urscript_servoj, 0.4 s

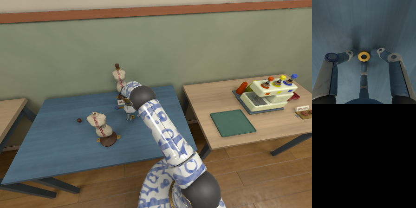R joints -26 64 -7 68 8 48 47, 600 223 15, 0 0 -100, 87 -49 0, 39, tips 0 -27 146, 24 14 147, -24 14 147. Torso joints 542. Base. Camera 17 139 803, 65 -10 -76, -15 -99 0
servoj([-0.4538, 1.1238, -0.1140, 1.1837, 0.1389, 0.8373, 0.8259])
rq_move(185)
set_thumb([0.000, -0.027, 0.146])
set_index([0.024, 0.014, 0.147])
set_middle([-0.024, 0.014, 0.147])
set_torso([0.542])
set_base([0.000, 0.000, 0.0000])

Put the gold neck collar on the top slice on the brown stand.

servoj([-0.4525, 1.1256, -0.1125, 1.1835, 0.1399, 0.8368, 0.8245])
rq_move(238)
set_thumb([0.000, -0.016, 0.144])
set_index([0.010, 0.006, 0.143])
set_middle([-0.011, 0.006, 0.142])
set_base([0.000, 0.000, 0.0001])
